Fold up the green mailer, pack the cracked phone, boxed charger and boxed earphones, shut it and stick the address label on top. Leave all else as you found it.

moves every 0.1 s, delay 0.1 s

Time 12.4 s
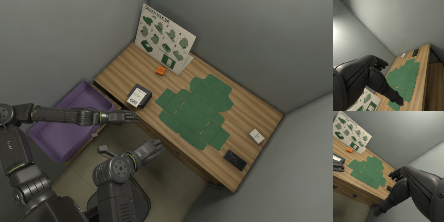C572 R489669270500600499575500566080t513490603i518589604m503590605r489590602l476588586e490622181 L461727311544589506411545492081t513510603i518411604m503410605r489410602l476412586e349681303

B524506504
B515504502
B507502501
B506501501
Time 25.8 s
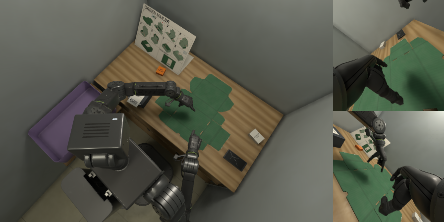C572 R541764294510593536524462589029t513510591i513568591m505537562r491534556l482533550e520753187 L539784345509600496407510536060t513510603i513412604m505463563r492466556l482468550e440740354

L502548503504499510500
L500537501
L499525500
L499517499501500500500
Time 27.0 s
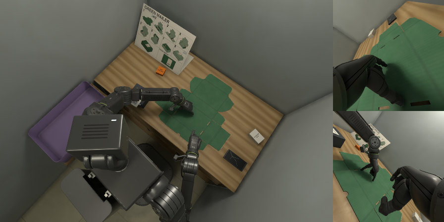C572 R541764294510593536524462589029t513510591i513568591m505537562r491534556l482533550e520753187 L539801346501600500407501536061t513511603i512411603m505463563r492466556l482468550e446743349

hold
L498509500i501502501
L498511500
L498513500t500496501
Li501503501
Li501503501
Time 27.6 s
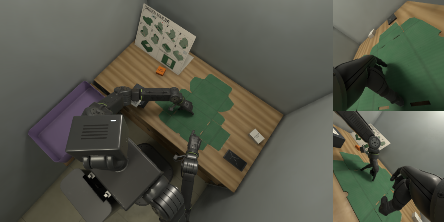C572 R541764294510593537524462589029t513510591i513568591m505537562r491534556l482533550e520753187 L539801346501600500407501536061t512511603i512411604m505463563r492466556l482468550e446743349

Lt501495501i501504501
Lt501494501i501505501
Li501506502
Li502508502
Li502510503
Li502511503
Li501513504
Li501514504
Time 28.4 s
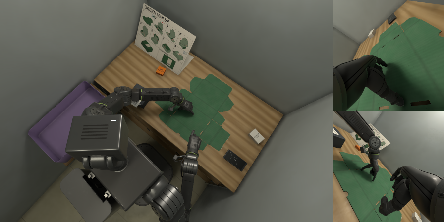C572 R541764294510593537524462589029t513510591i513568591m505537562r491534556l482533550e520753187 L539801346501600500407501536061t513511603i513411604m505463563r492466556l482468550e446743349

Li501514503
L498513500
R501502502
R501507503498499501500
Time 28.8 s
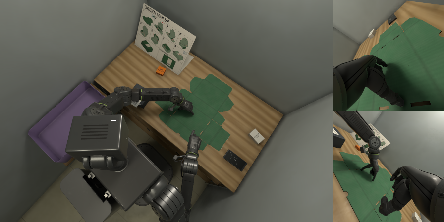C572 R541764294510593537524462589029t513510591i513568591m505537562r491534556l482533550e520753187 L539800346501600500407501536062t513512602i513412604m505463563r492466556l482468550e446743349

R501508503
R501506503
hold
hold
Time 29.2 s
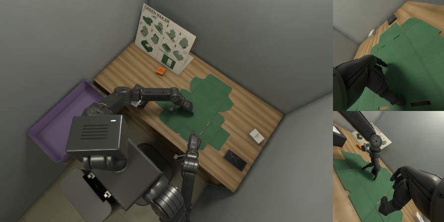C572 R541766294509593535524464590029t513510591i513568591m505537562r491534556l482533550e521753187 L539800346501600500407501536062t513512602i513412604m505463563r492466556l482468550e446743349

hold
Lt500494501
hold
R501501502
R502501503
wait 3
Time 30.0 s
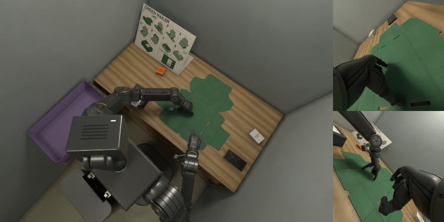C572 R541766295509593535524464590029t513510591i513568591m505537562r491534556l482533550e521753188 L539800346501600500407501536062t513512602i513412604m505463563r492466556l482468550e446743349

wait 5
Lt500493501
Lt499493501
Li502514503
hold
hold
hold
R501501502500500501500
R498500502501501504500
R494499504503502509500e500499499
R487498507506503517500e500499499
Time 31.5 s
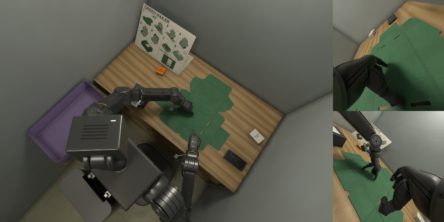C572 R540766295507593536525464590029t513510591i513568591m505537562r491534556l482533550e521753188 L539800346501600500406501535062t513512602i513412604m505463563r492466556l482468550e446743349

R480496509508504526500e501498498
R474493511511506535500e501498497
R470488512512508544500e501498497
R468483513513509553500e501498496
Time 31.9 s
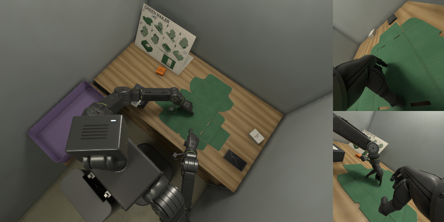C572 R532764298480587546542465584029t513510591i513568591m505537562r491534556l482533550e521753187 L539800346501600500406501535062t513512602i513412604m505463563r492466556l482468550e446743349

R467477512513510562500e502497496
R470472511511511571500e502496495
R475468509509512579500e502496495
R484465507507512587500e503496494
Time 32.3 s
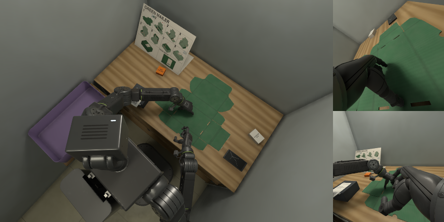C572 R519754302435545561567496574029t513510591i513568591m505537562r491534556l482533550e521752186 L539800346501600500406501535062t513512602i513412604m505463563r492466556l482468550e446743349

R494465506504512593500e503496494
R505469504501512599500e503496494
R515476503498511603500e502495494
R524486502496510606500e502495494
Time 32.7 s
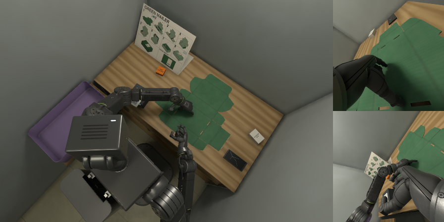C572 R517740304440465572544561566029t513510591i513568591m505537562r491534556l482533550e522751184 L539800346501600500406501535062t513512602i513412604m505463563r492466556l482468550e446743349

R530498501495509608500e502496494
R533511500495508609500e502496494
R531524498495508609500e501496494
R527534496495509607500e501496494
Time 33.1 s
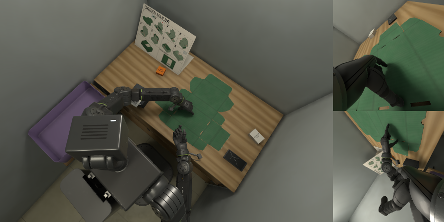C572 R530738304520440578457566562029t513510591i513568591m505537562r491534556l482533550e523749182 L539800346501600500406501535062t513512602i513412604m505463563r492466556l482468550e446743349

R521543494495510603500e501496494 Li501514503
R514547493495511598500 Lt498493501
R507548492496513593500
R501547491497515586500e502496496 Lt498492502
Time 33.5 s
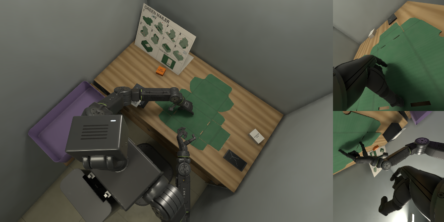C572 R538754302568505573427489568029t513510591i513568591m505537562r491534556l482533550e523748180 L539801346501600500407501535062t512512602i513412604m505463563r492466556l482468550e446743349

R497544490497516578500e502496496
R493540489497516570500e503496496
R491534490496515561500e502497496 Lt499492502
R490529491496514552500e502497497 Li502513503
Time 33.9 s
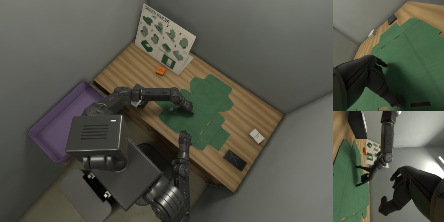C572 R536771297546564561476443578029t513510591i513568591m505537562r491534556l482533550e523747179 L539801345501600500406501535062t512513602i512412604m505463563r492466556l482468550e446743349

R491523493496513542500e502498498
R493518494497510532500e502498498
R495512496498507521500e502499499 Lt499493501
R498507498499504511500
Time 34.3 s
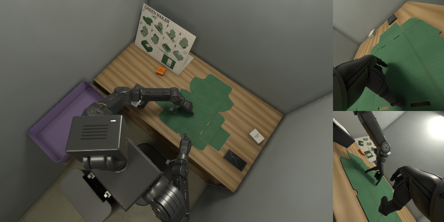C572 R532779294518582554516444581029t513510591i513568591m505537562r491534556l482533550e524746178 L539800345501600500406501535062t512512602i512412604m505463563r492466556l482468550e446743349

R500503500499502505500
hold
hold
hold
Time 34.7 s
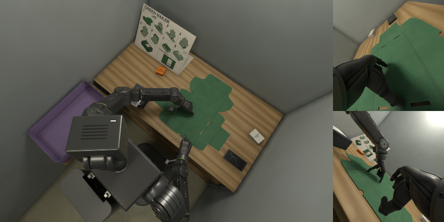C572 R531780293514584553522446581029t513510591i513568591m505537562r491534556l482533550e524746178 L539800346501600500406501535062t512512602i513412604m505463563r492466556l482468550e446743349

hold
hold
R502507507495501501500
R503514512490501503500
R504521517483501505500
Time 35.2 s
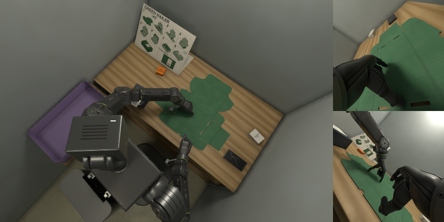C572 R532782295513586549523449583029t513510591i513568591m505537562r491534556l482533550e526747180 L539801346501600500406501535062t512512602i513412604m505463563r492466556l482468550e446743349

R505525519480501506500
R506527520477501506500
R506528521477501506500
R505527519480501506500
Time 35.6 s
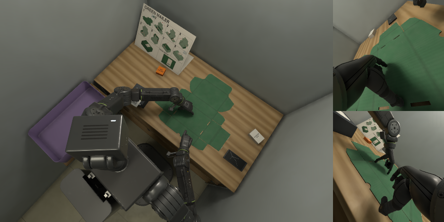C572 R533792300508596526527473592029t513510591i513568591m505537562r491534556l482533550e536751194 L539800346501600500406501535062t512512602i513412604m505463563r492466556l482468550e446743349

R505526517483501505500
R504524513489501503500
R504522510494500502500
R505517508
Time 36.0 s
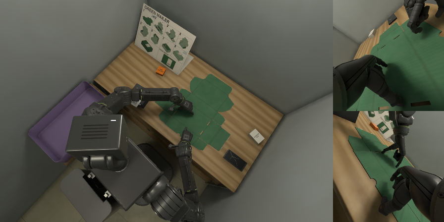C572 R534800305504599511529488595029t513510591i513568591m505537562r491534556l482533550e538754204 L539800346501600500406501535062t513512602i513412604m505463563r492466556l482468550e446743349

R506512507
R506506507
R506503508
R505502506
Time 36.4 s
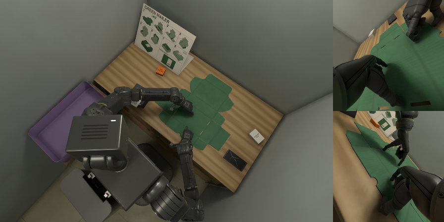C572 R536803307503599510529489595031t514509591i513568591m505537562r491534556l482533550e538755206 L539800346501600500406501535062t512512602i513412604m505463563r492466556l482468550e446743349

Rt499502500
Lt499493502
Rt498504499 Li503514504
hold
Rt497505499
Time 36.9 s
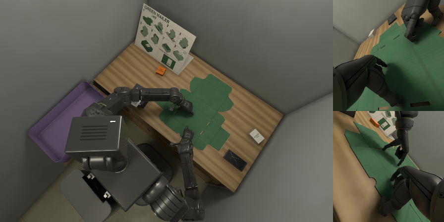C572 R536803307503599510529490595032t515508591i513568591m505537562r491534556l482533550e538755207 L539800345501600500406501535062t512513602i512412604m505463563r492466556l482468550e446743349

Lt500493502i503513503
Lt500493501
R503501504t496506499
R503498504t496506498
R503495504
R503492504t496507497 Lt500493501i503514503
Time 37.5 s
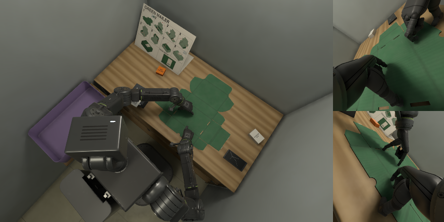C572 R536802307503599510529490595031t514509592i513568591m505537562r491534556l482533550e539755207 L539800346501600500406501535062t512512602i512412604m505463563r492466556l482468550e446743349

R504488505
R505485507 Li504514503
R506482509500500500500 Lt500493502
R508481511
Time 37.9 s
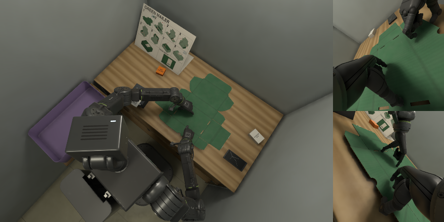C572 R537799307503599510529489595029t512511591i513568591m505537562r491534556l482533550e540754207 L539800346501600501406501535061t512512602i512412604m505463563r492466556l482468550e446743349

R508482511t500500499
R507482509t502496501
R503485504 Li503513503
R498488497t502496501 Lt499493501
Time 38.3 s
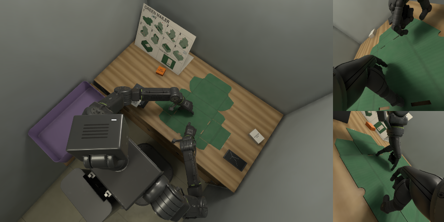C572 R539792311503599510529489595027t512513590i513568591m505537562r491534556l482533550e543754210 L540800346501600500406501535062t513512602i513413604m505463563r492466556l482468550e446743349

R491496490504500499500e497498486
R487506486508500497500e489499475
R485517485513500496500
R487525486516500495500 Lt498493501
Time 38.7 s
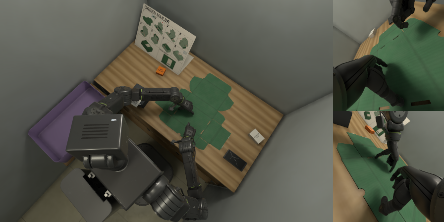C572 R536791308505599516529484594029t513510591i513568591m505537562r491534556l482533550e539753203 L539800346501600500406501535062t513512602i513412604m505463563r492466556l482468550e446743349

R490528489516500495500
R494527493513500496500
R501518502 Lt498493502
R508509511
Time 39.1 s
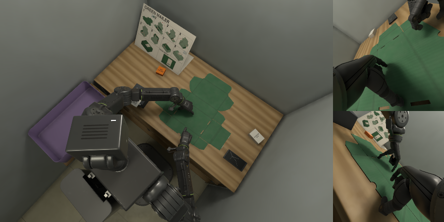C572 R533800305510594532528466590029t513510591i513568591m505537562r491534556l482533550e530755196 L539800346501600500406501535061t513512602i513412604m505463563r492466556l482468550e446743349

R514495518500500500500
R516484520498500501500 Lt499493501
R518475522
R521472527499500500500 Lt499493501
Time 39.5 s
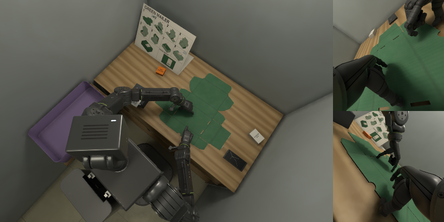C572 R538798310510594533528466590031t514509591i513568591m505537562r491534556l482533550e535755202 L539800346501600500406501535061t512512602i512412604m505463563r492466556l482468550e446743349

R523476530502500499500 L497513499
R525481531505499498500
R526491531506500498500
R525500529506500498500
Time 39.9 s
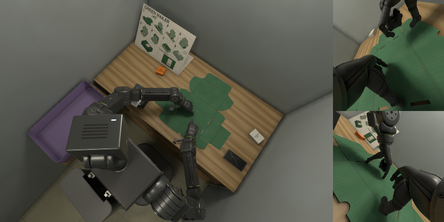C572 R545790320511593535527463589030t513510591i513568591m505537562r491534556l482533550e541754210 L539800346501600500406501535062t513512602i512412604m505463563r492466556l482468550e446743349

R521507525506500499500
R516510520505500499500 Lt498493502
R508503509501500500500e505498508
R498492498497500501500e510495500 Li504513503
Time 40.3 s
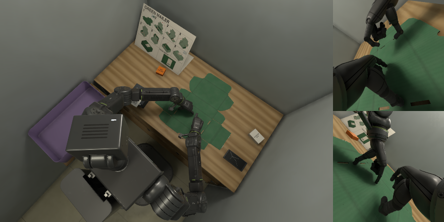C572 R552792328512590541526457586030t513510591i513568591m505537562r491534556l482533550e542755216 L540800346501600500406501535062t513512602i512412604m505463563r492466556l482468550e446743349

R490480488491500502500 Lt498493501
R485472482487500504500
R484473481486500504500
R486477484488500504500
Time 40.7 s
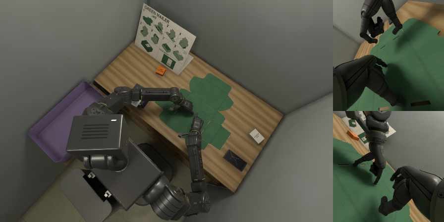C572 R549785324510594532528467590030t513510591i513568591m505537562r491534556l482533550e547752215 L539800346501600500406501535062t513512602i513412604m505463563r492466556l482468550e446743349

R491486490
hold
R499498498498499500500 Lt498493502
hold
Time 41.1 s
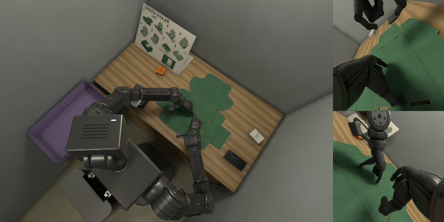C572 R546780320507597524528475592030t513510591i513568591m505537562r491534556l482533550e549750215 L539800346501600500406501535062t513512602i513412604m505463563r492466556l482468550e446743349

R500500500499500500500
Lt498493501i505513503
hold
hold
Lt497493501
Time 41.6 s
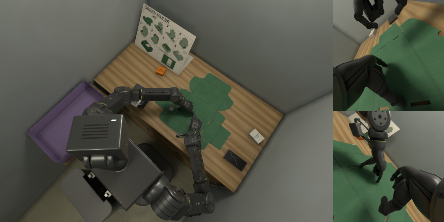C572 R546780320507597523528476593030t513510591i513568591m505537562r491534556l482533550e549750215 L539800346501600500406501534062t513512602i513412604m505463563r492466556l482468550e446743349

hold
hold
hold
hold
hold
Li504513503
hold
hold
hold
hold
hold
Lt496493501
hold
hold
hold
hold
Li503513503
hold
hold
hold
hold
hold
hold
hold
hold
hold
hold
Li504513503
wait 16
Li505513504
hold
hold
hold
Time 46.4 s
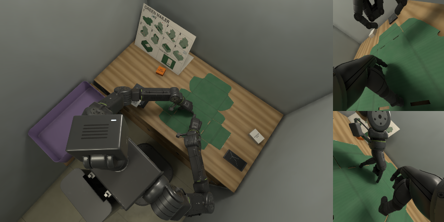C572 R546780320507597523528476593030t513510591i513568591m505537562r491534556l482533550e549750215 L539800346501600500406501534061t513512602i513412604m505463563r492466556l482468550e446743349

hold
hold
Li504513503
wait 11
R495507496499500501500 L497514498
R489515491497499501500 L497515498
R479526482494499502500
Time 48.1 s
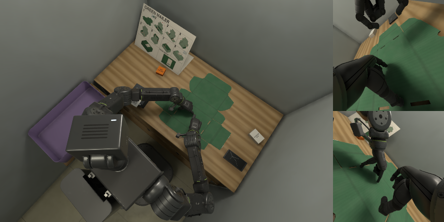C572 R544782319507597522528477593030t513510591i513568591m505537562r491534556l482533550e548751214 L539800346501600500406501534061t512512602i513412604m505463563r492466556l482468550e446743349

R471536475492499502500
R469540473491499503500
R471540476492498503500
R482535485494499502500
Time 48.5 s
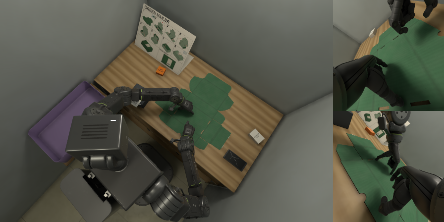C572 R534795310504599513527486595030t513510591i513568591m505537562r491534556l482533550e542753209 L539800346501600500406501534061t512512602i513412604m505463563r492466556l482468550e446743349

R493529495
R501521502
R505513506
R506507508
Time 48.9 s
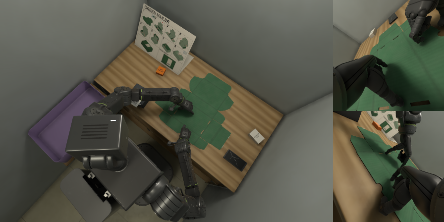C572 R532803309503599510527489596030t513510591i513568591m505537562r491534556l482533550e540755209 L539800346501600500406501534061t512512602i513412604m505463563r492466556l482468550e446743349

R507503508
hold
Rt499501500
hold
